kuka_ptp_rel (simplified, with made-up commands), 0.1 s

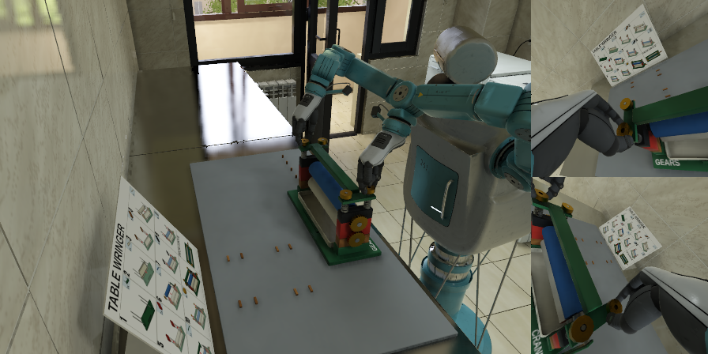R joints 131 49 -99 111 93 -66 37, 510 -153 215, 0 0 -100, 87 49 0, 11, tips 15 29 123, 15 66 125, 7 44 68. L joints 151 31 -113 121 95 -88 111, 452 147 215, 0 0 -100, -88 -48 0, 11, tips 16 -28 124, 15 -66 125, 6 -43 68. Torso joints 241. Base. Camera 889 865 713, -21 -84 -50, -97 25 -2

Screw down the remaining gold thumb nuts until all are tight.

R: PTP_REL {A1 1.59, A2 -2.84, A3 -1.41, A4 0.68, A5 -2.47, A6 -4.84, A7 12.39}
R: GRIP(0.0)
R: SET_middle({middle_x 0.0, middle_y 0.0, middle_z -0.9})
L: PTP_REL {A1 -0.79, A2 4.07, A3 0.74, A4 1.36, A5 -1.26, A6 4.77, A7 -10.36}
L: GRIP(0.0)
L: SET_thumb({thumb_x -0.6, thumb_y 4.4, thumb_z 1.5})
L: SET_index({index_x -0.9, index_y -4.1, index_z 1.6})
L: SET_middle({middle_x 0.0, middle_y 0.0, middle_z -0.9})
